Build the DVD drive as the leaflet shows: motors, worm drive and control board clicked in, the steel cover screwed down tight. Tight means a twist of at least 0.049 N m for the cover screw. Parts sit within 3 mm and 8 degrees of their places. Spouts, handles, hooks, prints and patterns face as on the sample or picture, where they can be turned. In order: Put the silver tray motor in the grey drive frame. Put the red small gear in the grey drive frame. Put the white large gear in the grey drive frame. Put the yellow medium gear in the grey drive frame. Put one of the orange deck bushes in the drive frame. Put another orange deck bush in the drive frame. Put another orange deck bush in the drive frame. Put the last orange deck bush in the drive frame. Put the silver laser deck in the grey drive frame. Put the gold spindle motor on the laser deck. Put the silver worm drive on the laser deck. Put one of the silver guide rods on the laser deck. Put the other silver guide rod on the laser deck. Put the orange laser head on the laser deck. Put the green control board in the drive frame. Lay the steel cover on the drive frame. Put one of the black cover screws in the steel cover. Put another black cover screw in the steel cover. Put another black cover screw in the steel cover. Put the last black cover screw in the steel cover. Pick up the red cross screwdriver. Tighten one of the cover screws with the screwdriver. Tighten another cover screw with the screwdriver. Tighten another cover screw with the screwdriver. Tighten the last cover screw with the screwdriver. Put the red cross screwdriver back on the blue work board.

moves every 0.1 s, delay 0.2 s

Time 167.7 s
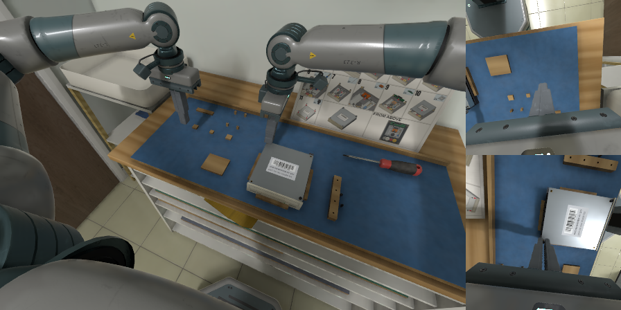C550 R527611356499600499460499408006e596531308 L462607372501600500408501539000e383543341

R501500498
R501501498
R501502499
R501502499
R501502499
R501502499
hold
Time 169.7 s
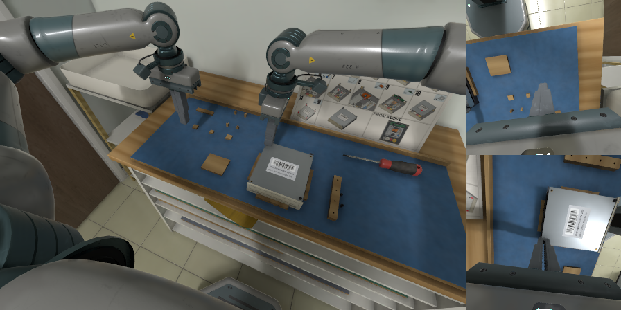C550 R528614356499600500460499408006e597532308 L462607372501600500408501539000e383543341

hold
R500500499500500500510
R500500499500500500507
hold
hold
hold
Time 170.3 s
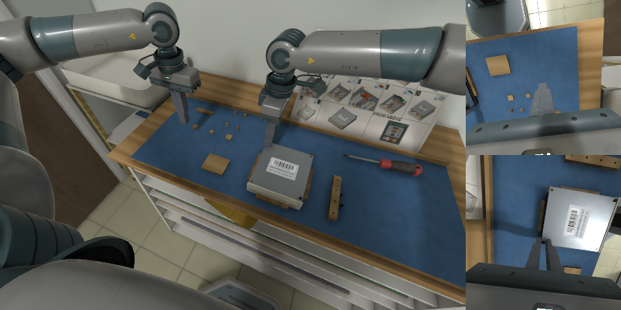C550 R528614356500600499460499408013e596532308 L462607372501600500408501539000e383543341

hold
R500498498
R502492497
R505486494
R517481485
R529481474500500500504
R542486463e546487474
R549491456e553489468
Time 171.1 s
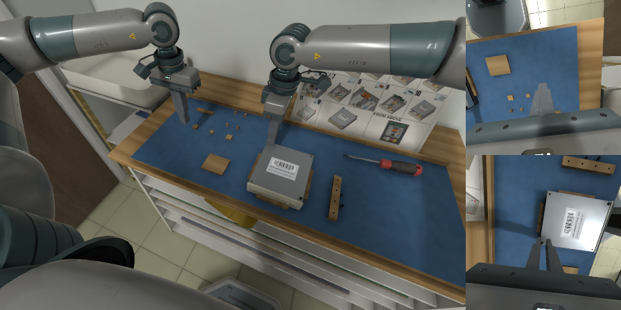C550 R530610354500600500460499408015e598530307 L462607372501600500408501539000e383543341

R553496452e556493464
R555498450e556496460
R556499450e555499457
R556500450e555501453
R556500450e552502451
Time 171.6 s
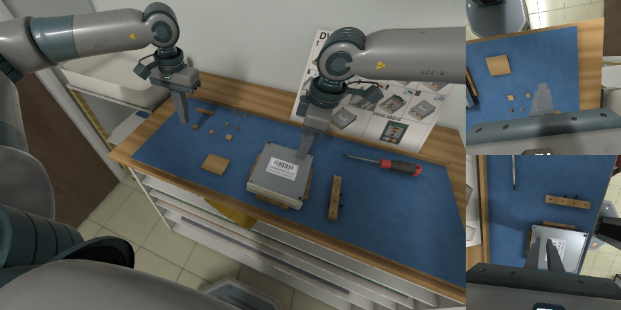C550 R549607337499600500460500408017e618526294 L462607372501600500408501539000e382543342

R554503450e549504449
R548513456e543511454
R539523463499500500500e534518463
R526528476e521519478
R514526487
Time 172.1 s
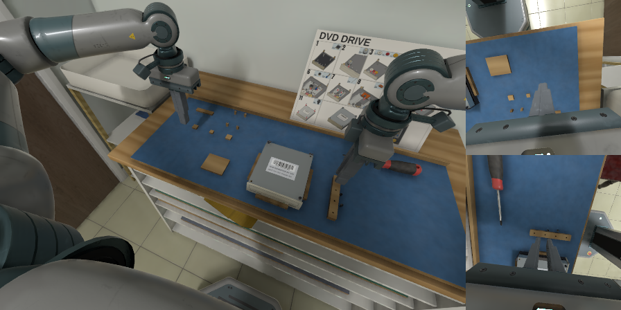C550 R570609320499600500460500408017e639526275 L462607372501600500408501539000e382543342

R505518494
hold
hold
hold
hold
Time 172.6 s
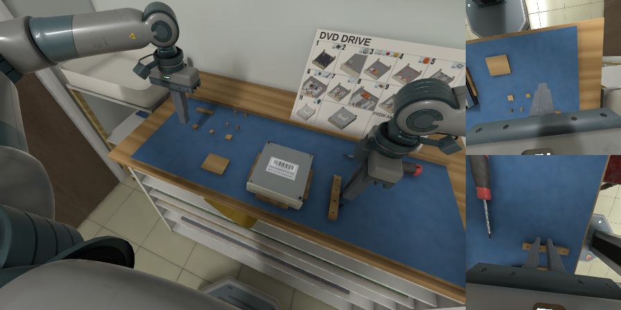C550 R575617315499600499460499408017e644532270 L462607372501600500408501539000e382543342

R500501499
R500503500
R499505500
R499506499
R499507499
R499507499
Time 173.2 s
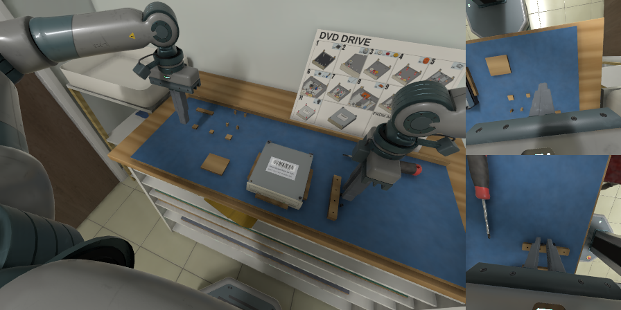C550 R574618315499600499460499408017e644533270 L462607372501600500408501539000e382543342

R499506499
hold
R500501499
hold
R500499499500500500483
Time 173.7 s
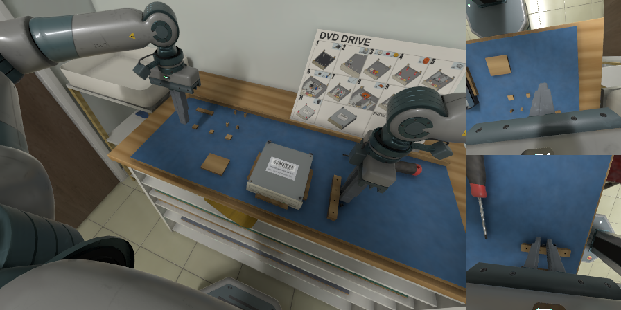C550 R574621315499600499460499408017e644534271 L462607372501600500408501539000e382543342

hold
hold
hold
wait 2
R501494499
R501488499
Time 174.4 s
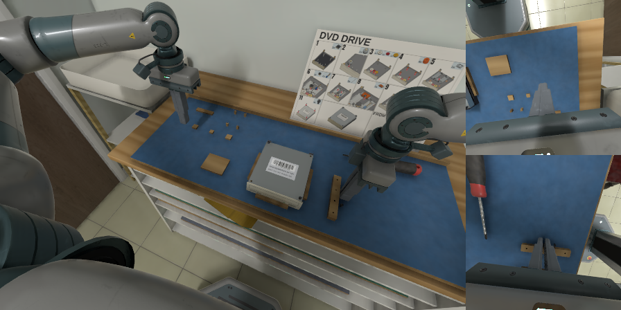C550 R574621315499600499460499408006e644534271 L462607372501600500408501539000e382543342

R500475499
R497465499
R483460501e489474507
R466462502e478473520
R449473504e466477535
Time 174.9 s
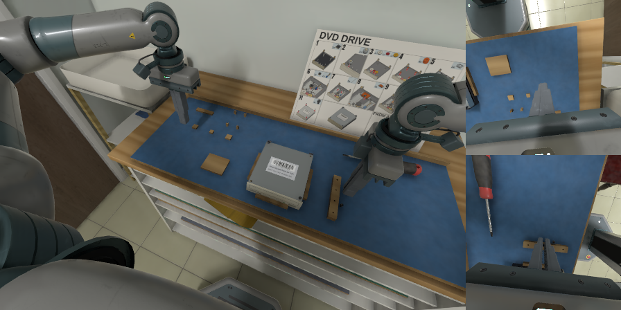C550 R573614315499600499460499408006e644531270 L462607372501600500408501539000e382543342

R438485505e458485544
R433494506e452491548
R431498506e449493547
R431499506e446495545
R430499506e444495542
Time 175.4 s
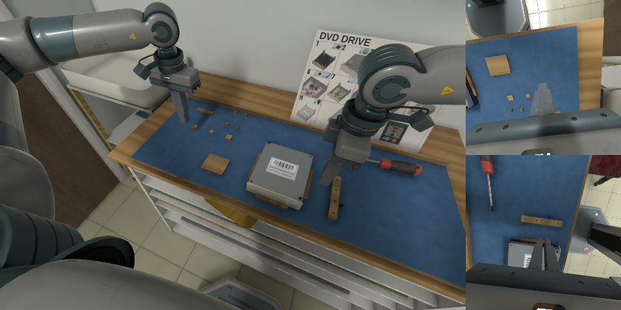C550 R553606317500600499460499408006e631523282 L462607372501600500408501539000e382543342

R430499506
R432501506
R439506505
R449513504
R466516502
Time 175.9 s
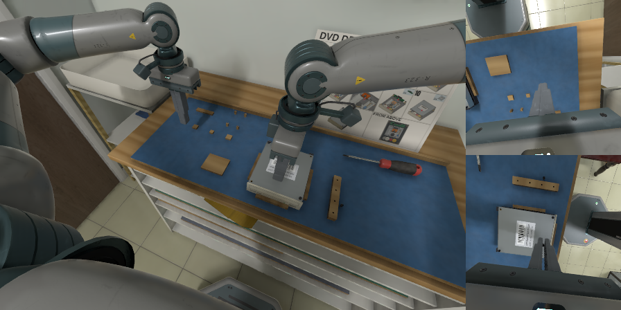C550 R526606320500600499460499408006e609520299 L462607372501600500408501539000e383543342

R481516500
R492511499
R498506499
hold
hold
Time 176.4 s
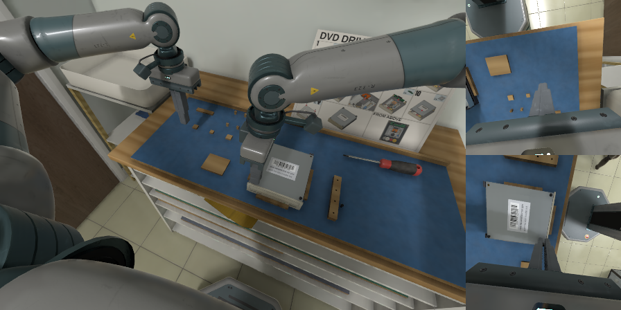C550 R515611321499600499460499408006e596524306 L462607372501600500408501539000e383543342

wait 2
R500501499
R500503499
R500504498
R501503498
hold
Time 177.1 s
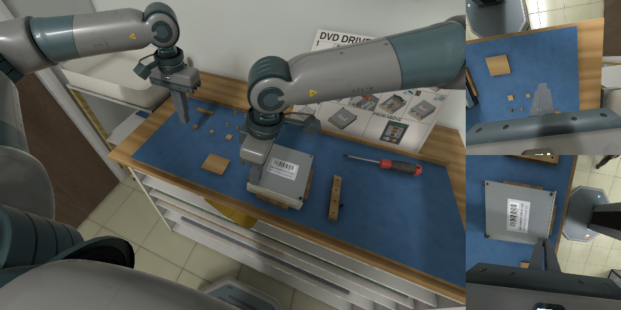C550 R514612321499600499460499408006e596525307 L462607372501600500408501539000e383543342

R501500500
R500500500
hold
hold
R500499498
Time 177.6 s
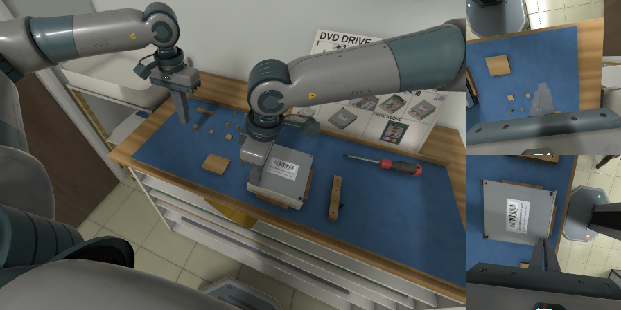C550 R515613321499600499460499408006e596525307 L462607372501600500408501539000e383543342

hold
R501500498
R501501499
R501502499
hold
R500501499
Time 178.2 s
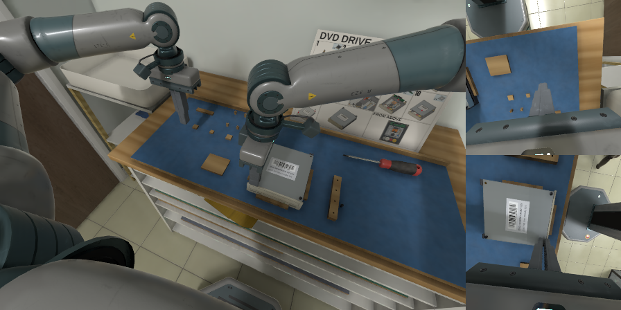C550 R515613321499600499460499408006e596525307 L462607372501600500408501539000e383543342

hold
hold
R500500499500500500510
R500500499500500500507
hold
hold
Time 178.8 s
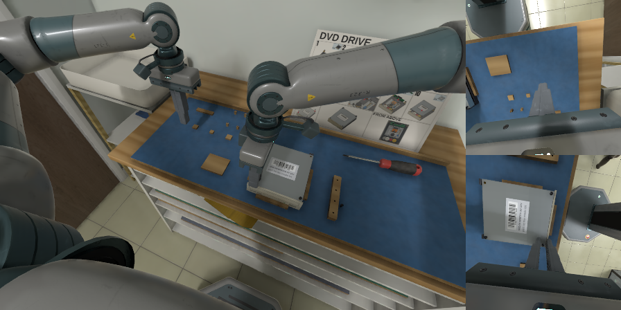C550 R514614321499600499460499408016e596526307 L462607372501600500408501539000e383543342

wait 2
R502495499
R503489498
R512483496
R526481492e525486485
R542483489501501500504
R556489486
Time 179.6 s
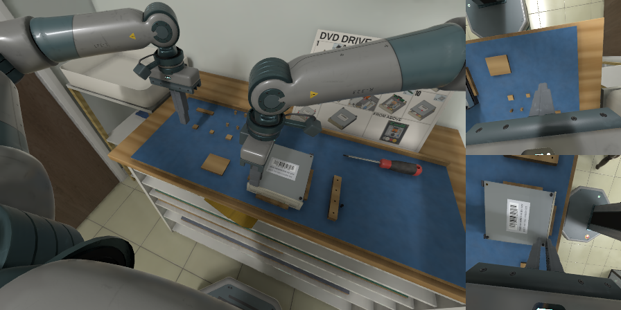C550 R515612321499600499460499408013e597524306 L462607372501600500408501539000e383543342

R564494484
R567498482
R568499482499500500500
R568499482e558506454
R569500482e556506450
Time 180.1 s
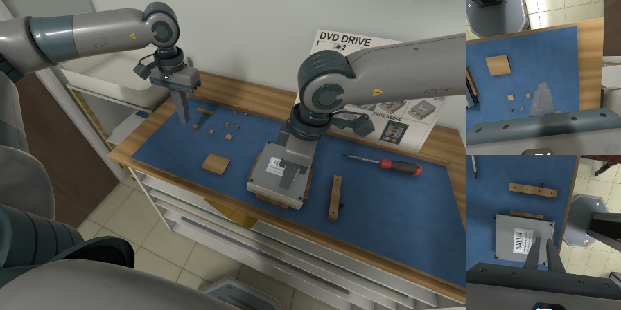C550 R535608316499600500460500409017e616521295 L462607372501600500408501539000e382543342

R569501482e553506447
R563508483
R554519485
R538526489
R522527493
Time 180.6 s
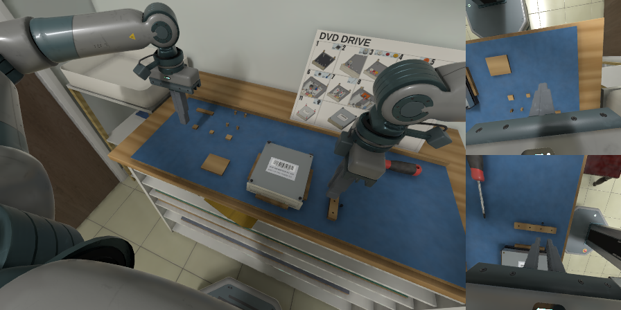C550 R562608310499600499460499409017e638524275 L462607372501600500408501539000e382543342

R510521496
R503512498
hold
hold
hold
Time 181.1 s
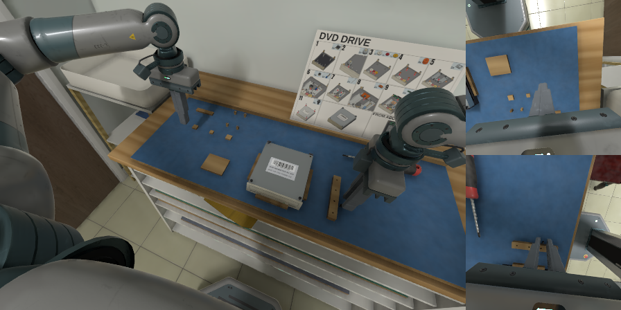C550 R572617308499600499460499409017e645531269 L462607372501600500408501539000e382543342

R501500499
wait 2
R500504499
R499507499
R499510499
R499509499
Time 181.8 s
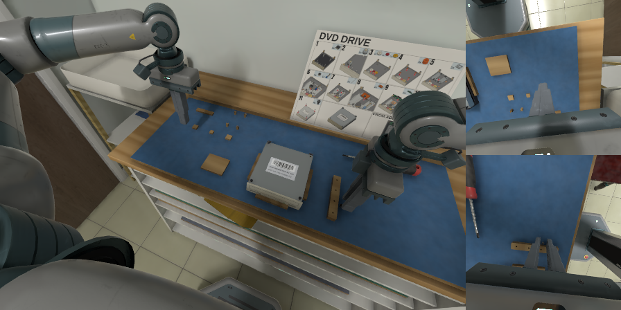C550 R572619308499600499460499409017e645532269 L462607372501600500408501539000e382543342

hold
R500503499
hold
hold
R500499499500500500483
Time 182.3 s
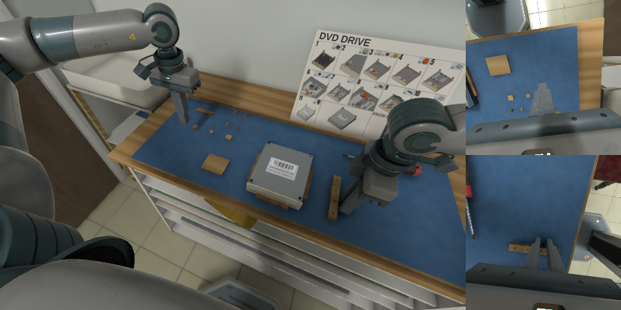C550 R571621308499600499460499409017e645534270 L462607372501600500408501539000e382543342

hold
hold
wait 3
R500495499
R500488499e500491498
R500476499e500482495
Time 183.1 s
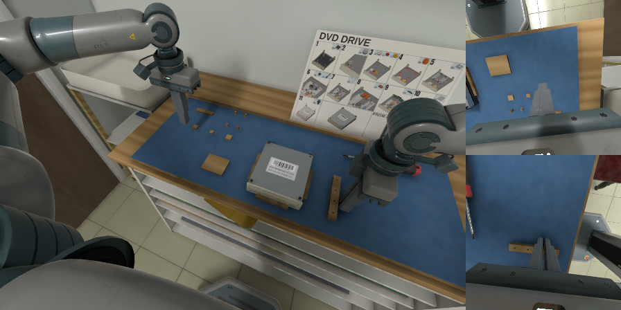C550 R571621308499600499460499409006e645534270 L462607372501600500408501539000e382543342

R499466502
R494463515
R488465531
R483475547
R479486556
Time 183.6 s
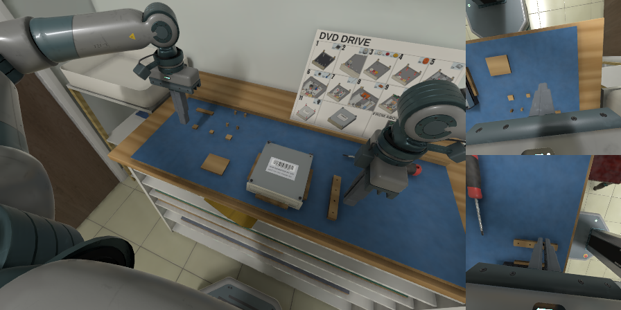C550 R571613309499600499460499409006e644528269 L462607372501600500408501539000e382543342

R477494561501500500500
R477499561
R479504555e465506537
R482510546
R488514531
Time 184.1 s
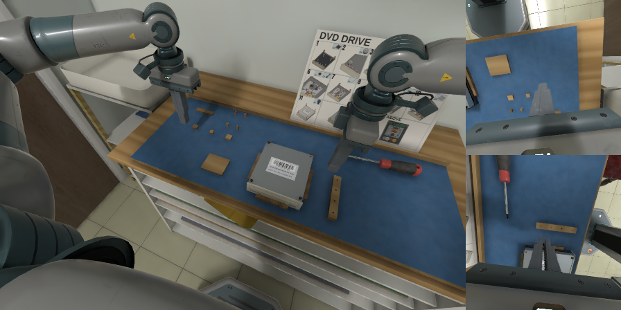C550 R563606330499600498459498409006e632526282 L462607372501600500408501539000e382543342

R493515517
R498511507
hold
hold
hold
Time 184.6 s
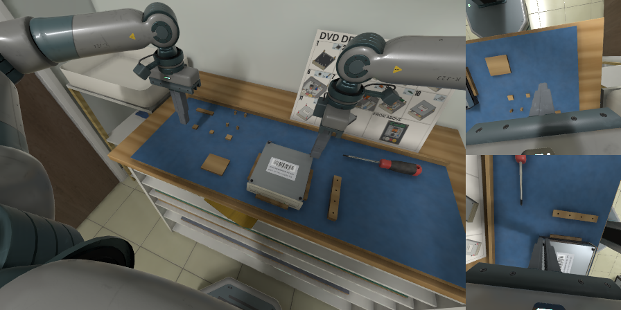C550 R558611342499600499459499409006e624529291 L462607372501600500408501539000e382543341

hold
R500500499
R500502499
R500504499
hold
R501502499
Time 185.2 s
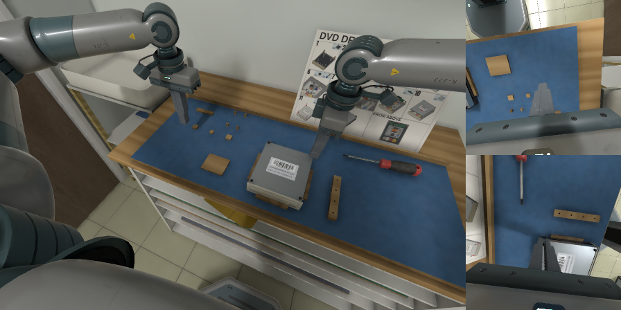C550 R558612343499600499459499409006e624529291 L462607372501600500408501539000e382543341

hold
R500500499
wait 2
R500500498
hold
R501500498
hold
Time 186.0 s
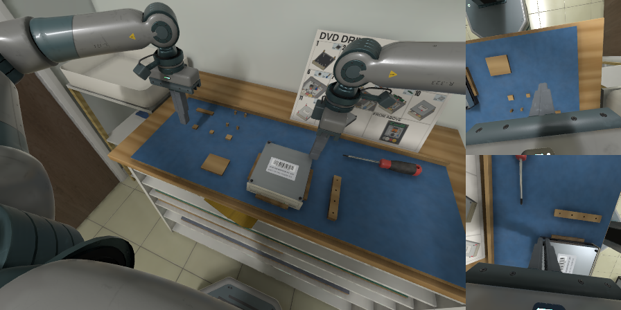C550 R558613343499600499459499409006e624530291 L462607372501600500408501539000e382543341

R501501499
R500502499
hold
hold
hold
R500500499500500500510
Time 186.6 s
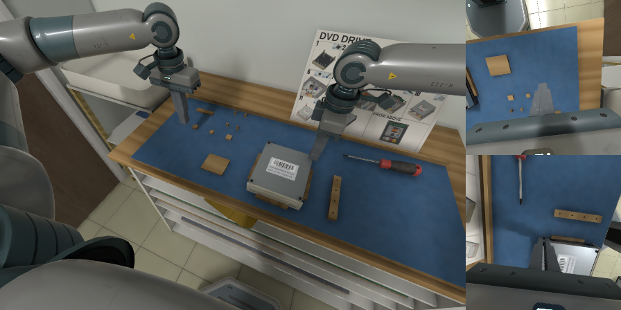C550 R558614343499600499459499409006e624531291 L462607372501600500408501539000e382543342

R500500499500500500507
hold
hold
L506499498500498500540
L516499496500495500540
R501496498 L531499493500491500540e526493517
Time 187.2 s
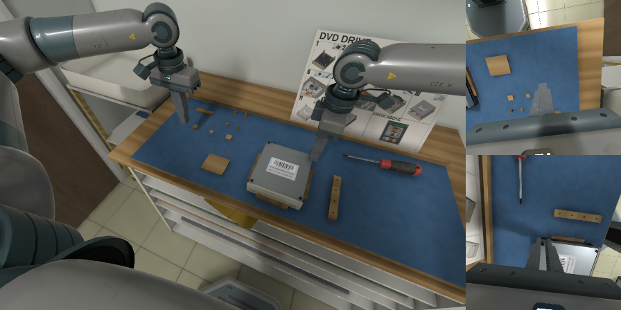C550 R558614343499600499459499409013e624531291 L462607372501600500408501539000e382543342

R502489497 L548498489500486500514
R507483489 L561498486500482500500
R514479475 L569498484500479500500
R523482459500500500540 L572498483500478500500
R529487447500499500540e536490461 L573499483500477499500e566493527
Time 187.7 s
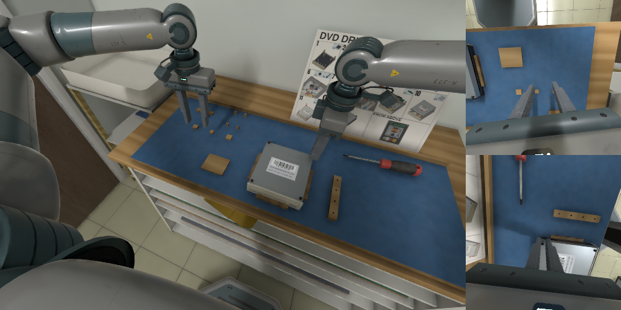C550 R558612342499600499459499409013e625529290 L472607370501600500404501529048e392541348

R533493440500499500540e540495455 L573499483500477499500
R535496437e541497450 L572499483500477499500
R536498436e540500447 L572498484500478499500
R536499436e539502444 L572499483501478500500
R536499436499499500500e537504441 L572499483501478500500
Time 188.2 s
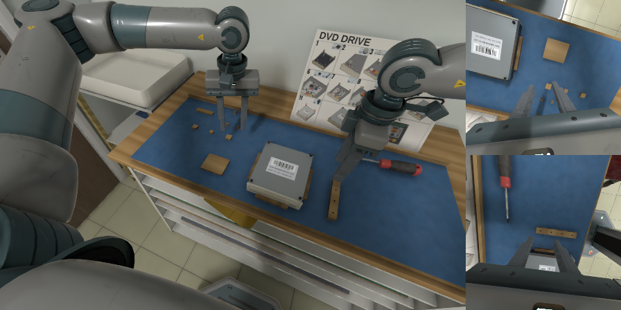C550 R568607326499600500460500408055e638525275 L499607365500600500400500499048e417538359

R535499435e536507437 L572499483501477499500
R534499437e533508435 L572499484500477499500
R532498440499499500500e528508435 L572499484500478499500
R528498448 L572499484500478499500
R521499459 L571499484500478499500
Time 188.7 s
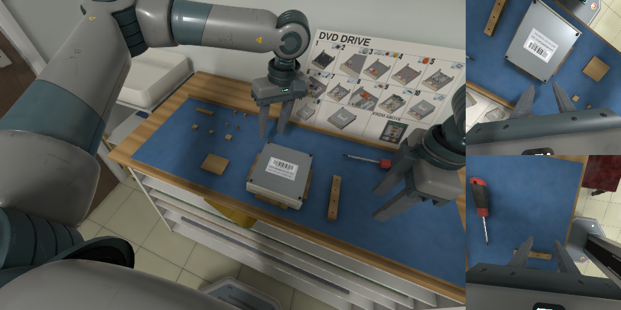C550 R583607299499600500461500408055e653527252 L530607358500600501406500466048e446535362

R514499473 L571499484500478499500
L571499484501478499500
R502499494 L570499484501478499500
L570499484501477499500
L570499484501477499500
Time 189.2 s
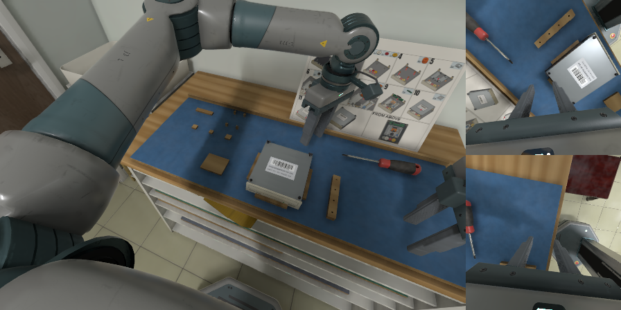C550 R591607284499600500462499408055e659529234 L559606353499600500421500439048e474535359

L571499484501477499500
L571499484501478499500
L571498485501478499500
L567501486501479499500
L561507487501481499500
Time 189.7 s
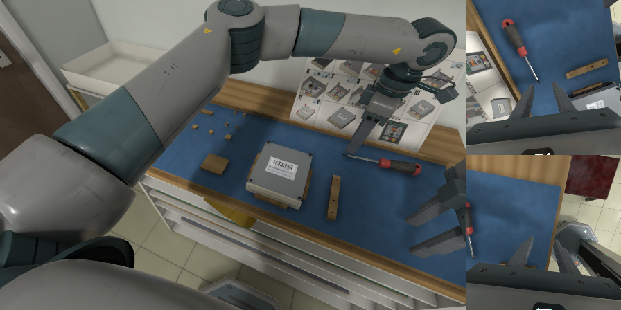C550 R592607284499600499462499408055e659529234 L587606347499600501443500418048e503536346

L547514490501485499500
L529519493501490499500
L513517497
L503511500
hold
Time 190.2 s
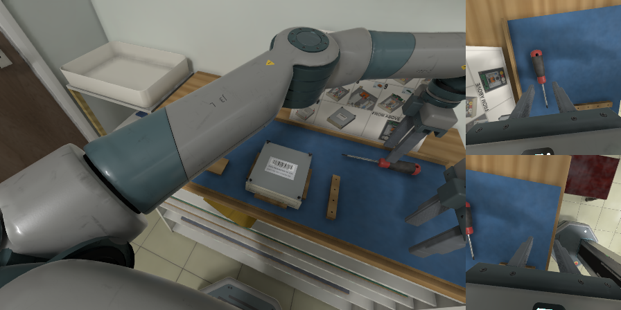C550 R591607284499600499462499408055e658529234 L610610342499600500465500406048e526541327

L499501500
hold
hold
hold
hold
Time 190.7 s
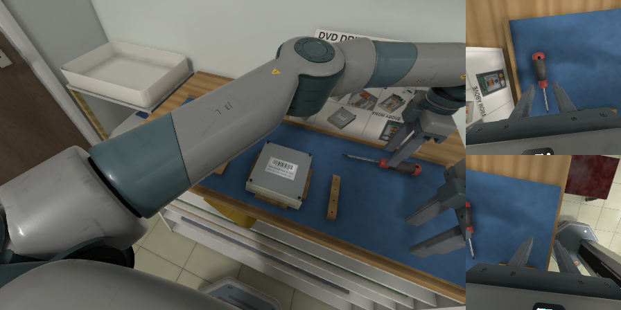C550 R591607284499600499462499408055e659529234 L611613342499600501466501406048e527543326

hold
R498499500 L496498500
hold
hold
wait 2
L498506499
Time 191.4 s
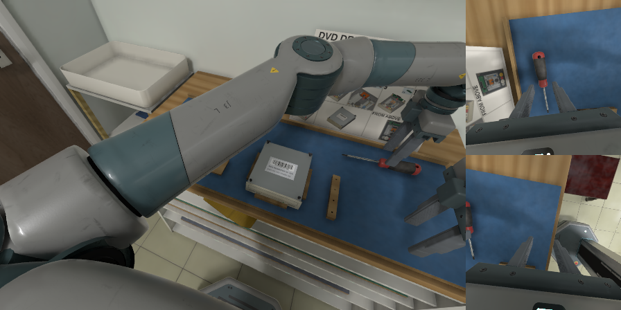C550 R591607284499600499462499408055e659529234 L611613342499600501466501406048e527543327

L497513499
L497520500500499500500
L498522500
L498520500
L498517499
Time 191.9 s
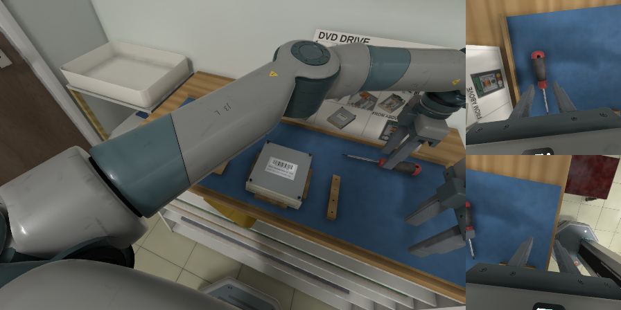C550 R591607284499600499462499408055e659529234 L610617342499600501467501406048e527545327

L498510499
hold
hold
hold
L499499499500500499460
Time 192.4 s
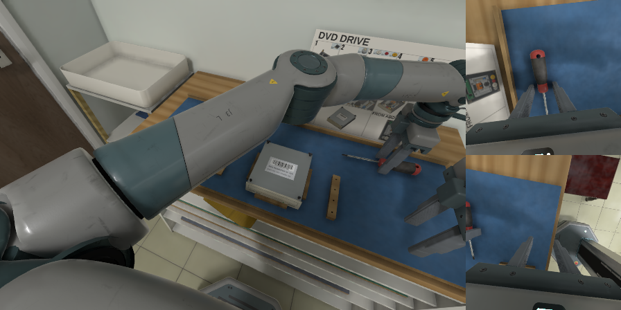C550 R591607284499600499462499408055e659529234 L610623343499600501467501406048e527549327

L499499499500500499460
L498499499500500499464
L498499499500500500500
hold
hold
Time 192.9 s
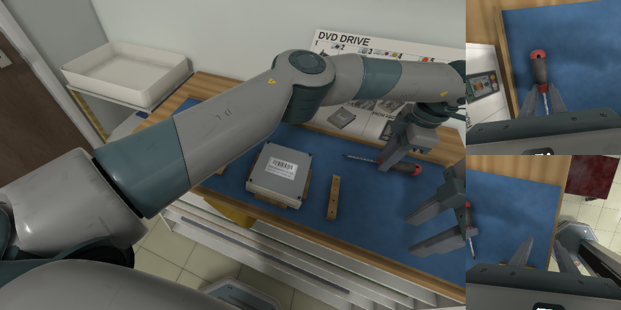C550 R591607284499600499462499408055e659529234 L610623342500600501467501406026e526549328

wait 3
L498492499
L498483499
L499467499
R498498499 L497453500500500499500
L489443500498501495500
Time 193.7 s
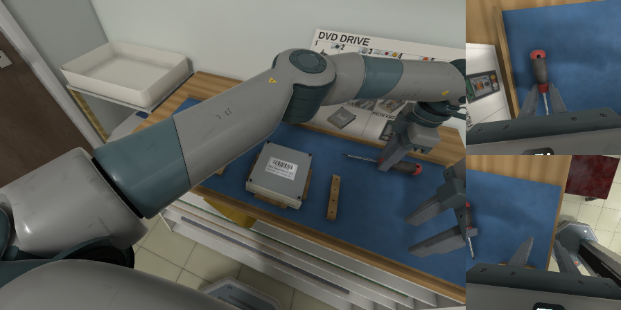C550 R591607284499600499462499408055e659529234 L610621342499600501467501406026e526548327

R498498500 L479441500496501490500
R498496504501500501500 L468449500494501485500
R497493508501500503500 L460459500492501481500
R497487514502500505500 L453467500491502478500
R496477524504500510500 L447470499489502474500e396506558
